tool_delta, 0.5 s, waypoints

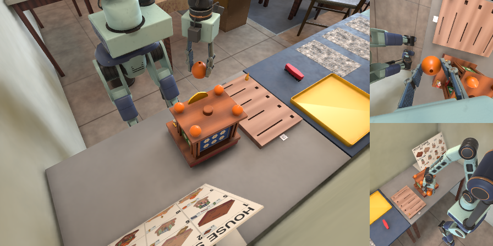R 34 467 568, 0 100 -1, 88 -1 -47, 56. Base. Camera 629, -3 81 58, 100 4 0

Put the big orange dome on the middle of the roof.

R427548438501501526491
